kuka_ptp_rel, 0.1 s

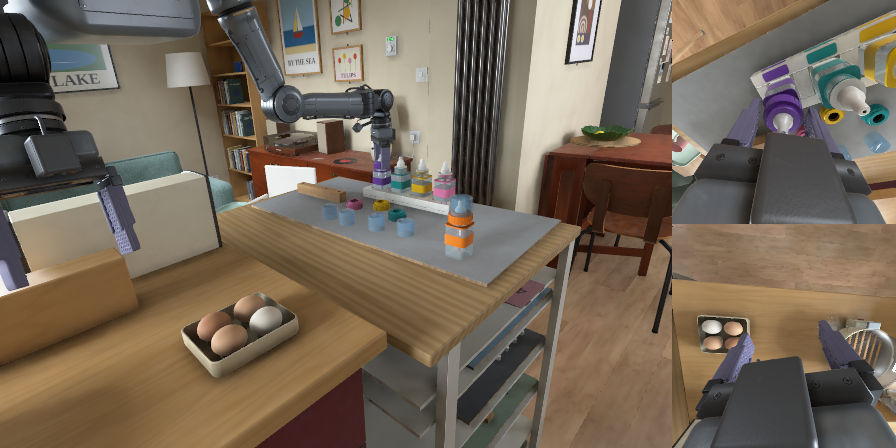R joints -12 -8 20 130 -12 -97 -10, 386 -341 279, 33 -9 -94, -2 -100 9, 94. L joints 6 15 67 75 5 -91 -29, 214 699 125, 0 0 -100, 69 -72 0, 64. Torso joints 714. Base. Camera 805 -491 436, -52 77 -37, 84 53 -7

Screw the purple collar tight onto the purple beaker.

R: PTP_REL {A1 -0.02, A2 0.02, A3 -0.07, A4 -0.01, A5 0.00, A6 0.01, A7 0.07}
L: PTP_REL {A1 0.60, A2 0.54, A3 -0.77, A4 -0.96, A5 5.98, A6 -0.16, A7 7.62}
